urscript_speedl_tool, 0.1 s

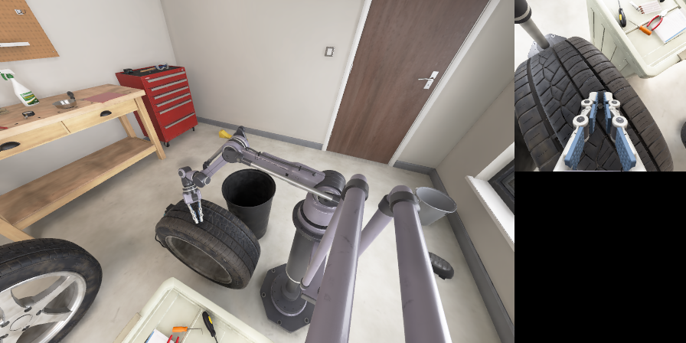R -290 722 497, 20 85 -48, -85 -9 -52, 11. Camera 1396, 0 64 76, 100 0 0

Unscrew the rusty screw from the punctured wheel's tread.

speedl(in_tool([0.001, -0.006, -0.015, -0.11, 0.00, 0.07]), a=5)
rq_move(232)
